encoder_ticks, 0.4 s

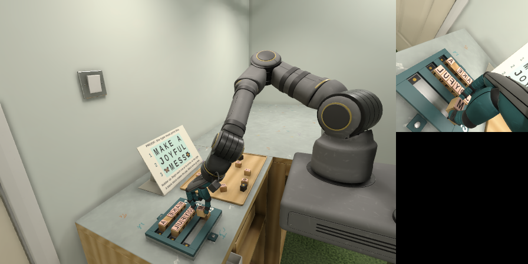R joints 31 63 69 131 66 -64 -70, 382 184 62, -12 0 -99, 99 -1 -12, 11, tips 13 23 104, 13 54 105, 6 37 53. Torso joints 573. Base. Camera 126 595 452, 49 -81 -31, -87 -49 -7
2399,2759,2837,3543,2798,1323,1252,11,13,23,104,13,54,105,6,37,53,573,0,0,2048

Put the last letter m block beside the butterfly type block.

2382,2776,2807,3536,2768,1328,1271,0,14,33,102,14,46,102,6,37,53,573,0,0,2048
